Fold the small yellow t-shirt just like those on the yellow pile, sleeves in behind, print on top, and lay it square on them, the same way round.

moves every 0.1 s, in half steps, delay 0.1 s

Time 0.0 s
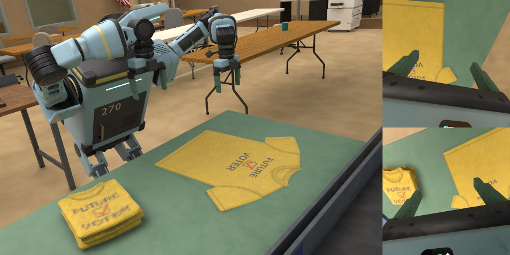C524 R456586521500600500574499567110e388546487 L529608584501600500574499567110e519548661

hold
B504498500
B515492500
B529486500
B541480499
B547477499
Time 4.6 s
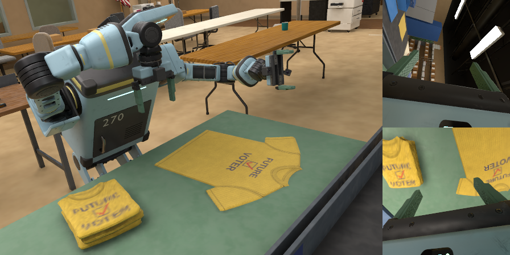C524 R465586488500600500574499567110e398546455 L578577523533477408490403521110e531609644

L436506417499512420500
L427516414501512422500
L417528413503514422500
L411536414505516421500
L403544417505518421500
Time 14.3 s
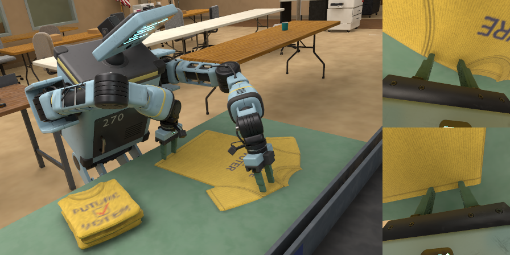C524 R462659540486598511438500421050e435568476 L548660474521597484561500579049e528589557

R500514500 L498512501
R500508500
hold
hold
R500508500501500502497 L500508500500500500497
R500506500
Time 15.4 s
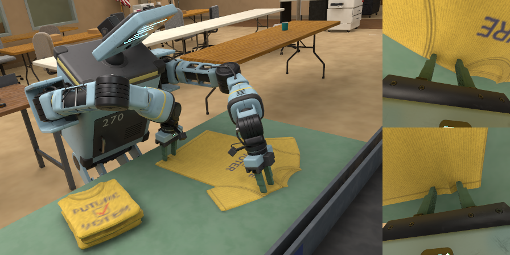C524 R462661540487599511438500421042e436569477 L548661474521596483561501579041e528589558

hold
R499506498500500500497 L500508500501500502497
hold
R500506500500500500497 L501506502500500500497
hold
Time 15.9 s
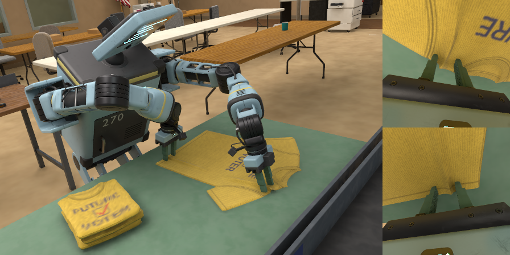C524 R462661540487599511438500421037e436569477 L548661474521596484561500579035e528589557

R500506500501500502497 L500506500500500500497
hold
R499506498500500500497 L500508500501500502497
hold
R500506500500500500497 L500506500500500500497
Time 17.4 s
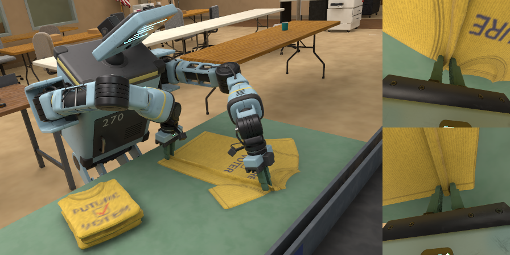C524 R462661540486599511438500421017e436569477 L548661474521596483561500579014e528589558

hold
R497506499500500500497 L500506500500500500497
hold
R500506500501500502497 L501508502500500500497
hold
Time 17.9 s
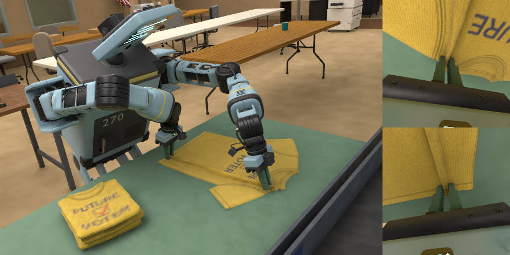C524 R462661540487599510438500421013e436569477 L548661474521596483561500579007e528589557

R499506498500500500497
hold
hold
R500502500499500503497 L500504500
R500498500 L500500500
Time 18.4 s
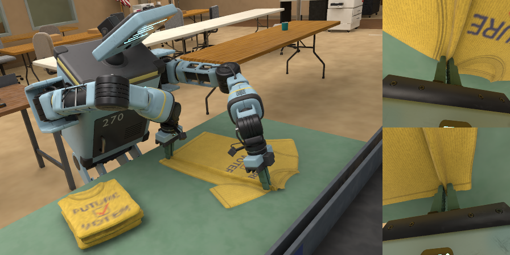C524 R462661540487599511438500421007e436569477 L548661474521596483561500579004e528589558

R498492501 L500494500
R498484501 L501484502
R500476500 L503476501
R499472498 L503472501
R496468498500498500500 L504466502502498499500
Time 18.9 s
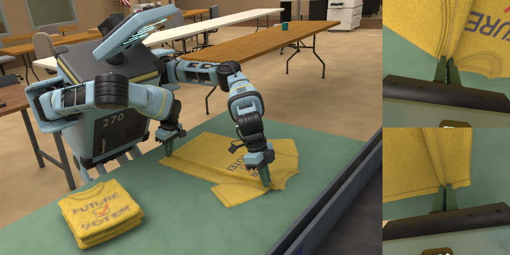C524 R462658540486598510438500421004e435567476 L548658475521596484561500579004e529588558

R495464496500496500500 L505462504502496499500
R493460493500494500500 L507460507501494502500
R492458491500494500500 L508458509501494502500
R493456488500492500500 L510458512501492502500
R493456485500490500500 L511456514501490502500
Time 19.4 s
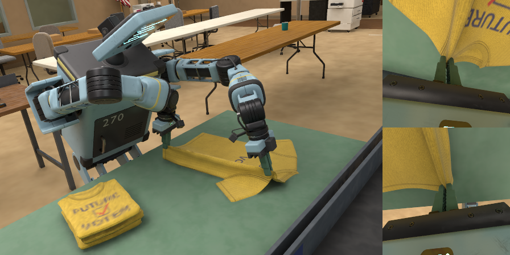C524 R460647539486599510441500419004e431562474 L550647476521597485558500581004e529582560

R492452484499490498500 L514452515501490502500
R492450479497488499500 L515448517501488502500
R494448475498486501500 L518446517501486502500
R496446472500486500500 L521446518501486502500
R498446466499486498500 L523446518501486502500
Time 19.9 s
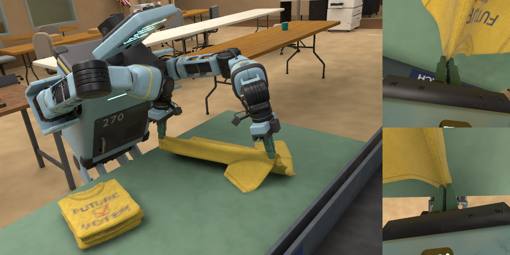C524 R458635534486599508450500414004e425555469 L553635480521597488550500586004e530576563

R499450468499486498500 L522450517501486502500
R500470481 L513470509501490502500
L504490502
R500500500
hold
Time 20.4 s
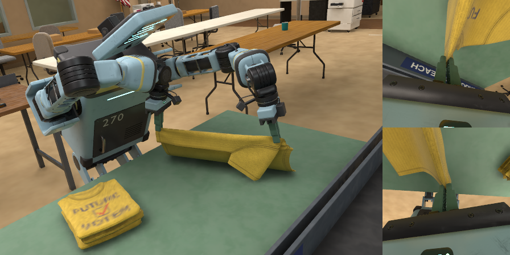C524 R458624528487599506459500409004e419552465 L558624484520598491540500591004e530571564

hold
hold
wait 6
R500478481497492499500 L511478507499494503500
R503454463497484499500e474482488 L522454517499486503500
R505448455496482500500e472478489 L526446519498482504500
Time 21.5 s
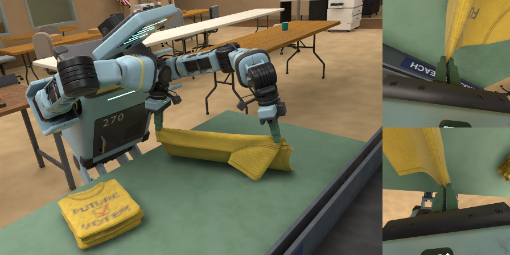C524 R458622526487599505461499408004e418551465 L559622484520598491539501592004e530571564

R505452452493482500500 L527452521496480505500
R509456450493480500500 L527456521494480506500
R510460449491480501500 L527460521493480504500
R514466447490480499500 L527464521493480504500
R515468445490480499500 L527468521492480505500
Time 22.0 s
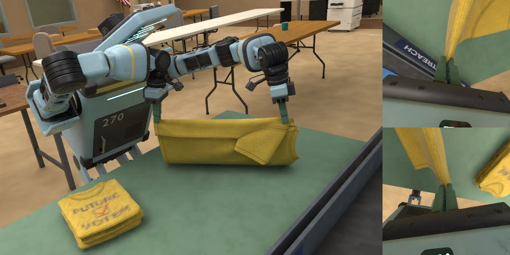C524 R459609513487599497478494403004e411547462 L566609490517598490521506597004e530566567

R516470443490478499500 L526470519490480504500
R519470441487478499500 L524470520490480504500
R520470442486478497500 L523470521489480505500
R522470441486478497500 L523470521488480503500
R527470441486478497500 L522470519488480503500
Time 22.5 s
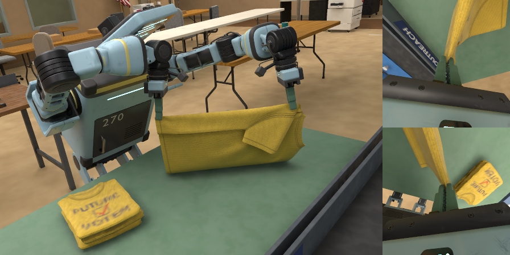C524 R464600497490598484498484401004e407545460 L573600496515598484502516599004e532563572

R528470440486480497500e489490502 L521470518486480504500
R528468440486480497500e489490502 L519468519485478502500e507484533
R531468440487478494500e490492499 L516468518486480500500
R531468440487478494500 L514466519486480500500
R533468439487478494500 L513470518484480501500
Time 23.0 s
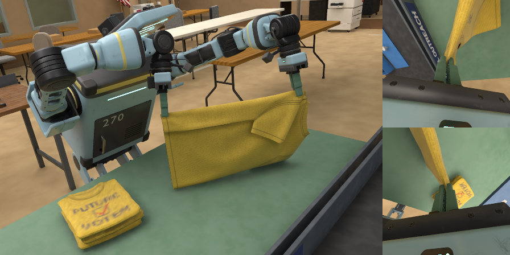C524 R472592480498596471517472406004e405543460 L579591501517595474483529594004e534560580

R535468443486478492500 L512468516486482500500
R537468446486478492500 L512468516486482500500
R537470446486480492500 L511470514485482498500
R537470446486480492500 L509470514486482497500
R536472449487480491500 L506472510486484497500
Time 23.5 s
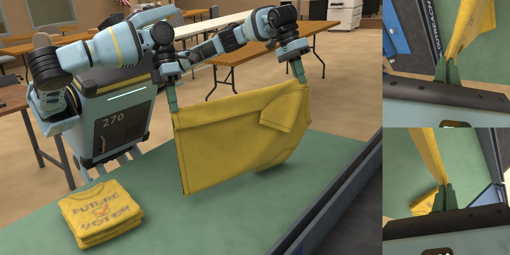C524 R481583464511591460533459415004e403543460 L582583505523591464466542584004e536558590

R536472452487482491500 L505470511486484497500
R535472454489482490500 L505472511486484497500
R534472457489482490500 L504474510488486496500
R534474460490484492500 L504474507489486493500
R533476463490484492500 L501476506490486495500
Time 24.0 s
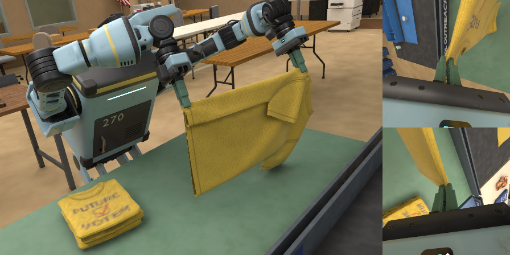C524 R490576452524586454543448426004e403544459 L583576508530585458456552574004e536556597

R533478465490486492500 L501478506490488495500
R531478466492486491500 L501478506490490495500
R527480471493488493500 L501480506491490496500
R525482475494490494500 L499484503492490495500
R522486479494490494500 L501486502492492495500
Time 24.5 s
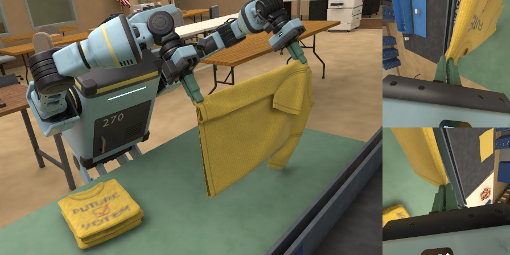C524 R499569441538579451549439438004e405545459 L584569510540579453451562562004e536555602

R519488481496490493500 L501488502493494497500
R515488483497492495500 L499488503496494498500
R513490487498496497500 L498490501496496498500
R509494492496498498500
R507496496496498498500 L501498502499498498500
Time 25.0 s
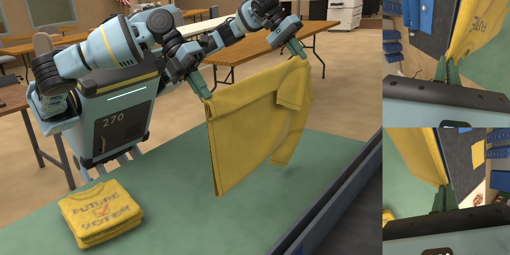C524 R504566436545575452550434444004e406547459 L584565510545575452450566555004e536555604

R502498499499498498500
hold
hold
hold
hold
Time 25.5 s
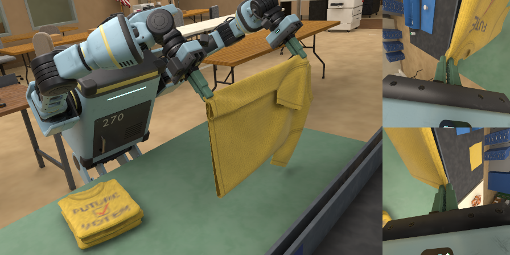C524 R504565435546574451550433445004e406547458 L584565511546574452450567555004e536555604

hold
hold
hold
hold
hold
hold
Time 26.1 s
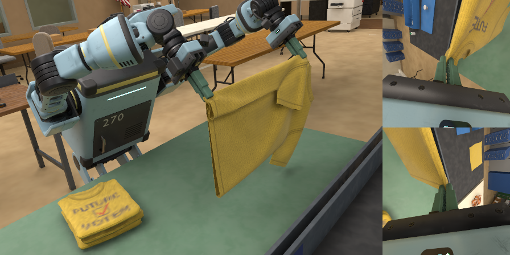C524 R504565435546574451550433445004e406547458 L584565511546574452450567555004e536555604

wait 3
R496510505 L496508505
R491520508501500502500e490498495 L492518510
R489524512 L489524512501500502500
R487524513 L487526513
R485528514503500501500 L486528516501500502500e500504523
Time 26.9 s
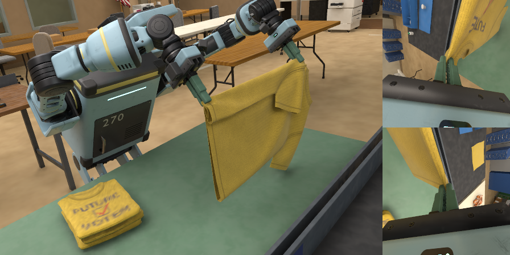C524 R503569437546575452551434445004e404547457 L582569513546575452449566555004e537556607

R485528517504500502500 L486528518502500503500e502508525
R479528520 L479526520502500503500e505518523
R477528524502500503500 L477528524e507526526
R475530525 L477530527504500502500
R474528526502500503500 L475528528
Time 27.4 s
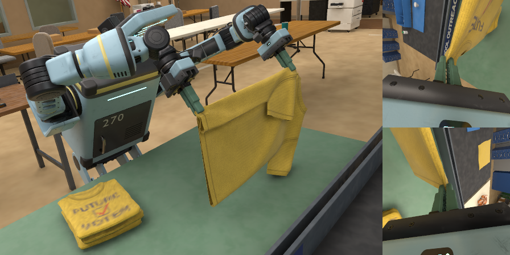C524 R498577443544577453552436444004e399548454 L577577518545576453448565556004e538560614

R474532526504500502500 L475532528502500503500
R473532529504500502500 L475532528502500503500
R473534529503500505500 L473534529503500505500
R473534529503500505500 L473534529505500504500
R473536529505500504500 L473536529
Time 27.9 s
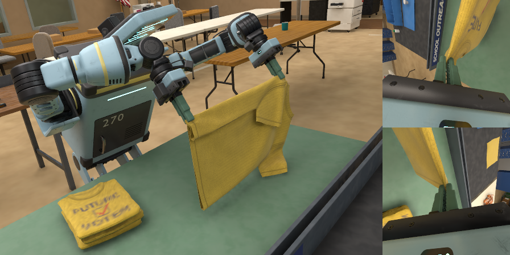C524 R490586450542579455553439442004e395550451 L570586526542579456446561558004e538565623

R472536527 L473536529502500503500
R472536527504500502500 L473536529503500505500
R473536529503500505500e490502495 L473536529505500504500
R473536529503500505500e493500497 L473536529505500504500
R473536529504500502500e492504495 L473536529
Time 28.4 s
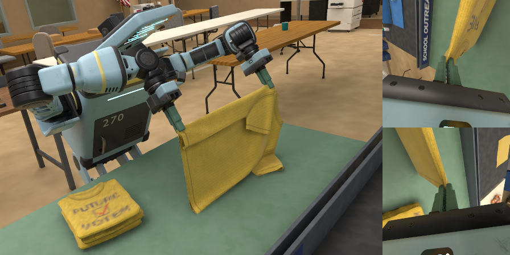C524 R483596458540582458555442440004e392552449 L562596534540581458445558560004e537570630

R472536527504500502500 L473536529502500503500
R474534526503500505500 L475534528503500505500
R477532527503500505500 L477532527
R477534527 L475532525504500502500
R475532525504500502500 L477532524504500502500
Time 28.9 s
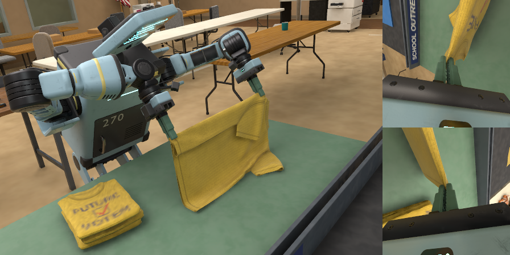C524 R477605465537584460557445438004e391553448 L556605541538583460443555561004e535575638

R476528522504500502500 L477530524504498502500
R478526521504500502500 L479526523502500503500
R479526520502500503500 L481526522502500503500
R481526519502500503500 L484524520502500503500
R483524518502500503500 L485522517504500502500
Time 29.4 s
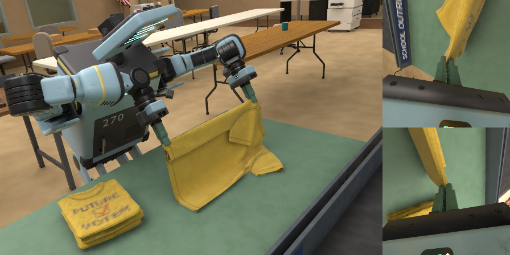C524 R471613472536585462558448437004e390556446 L550613547536585462442552562004e533579644

R486520516 L485520514
R490516514501500502500 L487516513501500502500
R493508507 L492510510
R497502502
hold
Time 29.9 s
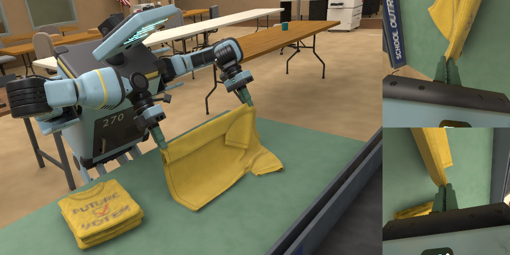C524 R467618476534586463559450436004e391558446 L546618551535586464441550563004e532582647

hold
hold
hold
hold
hold
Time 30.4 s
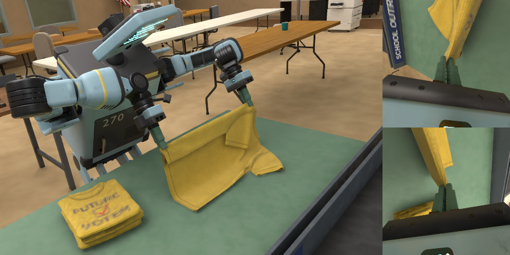C524 R467618476534586463559450436004e391558446 L546618551535586464441550563004e532582647

hold
hold
hold
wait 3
B498500500
B487500500
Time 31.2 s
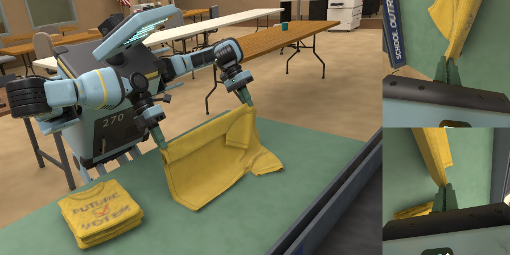C524 R467618476534586463559450436004e391558446 L546618551535586464441550563004e532582647

B472500500
B458500500
B452500500
B453500499
B463500499
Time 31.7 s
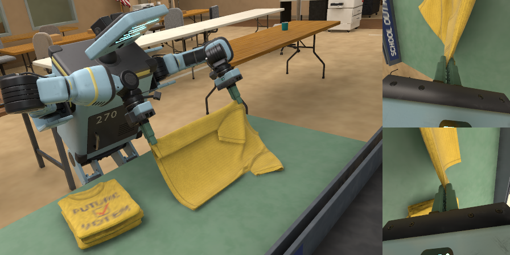C524 R456617488534586463559450436004e380558458 L535617563535586464441550563004e521582659

B478500500
hold
hold
hold
hold
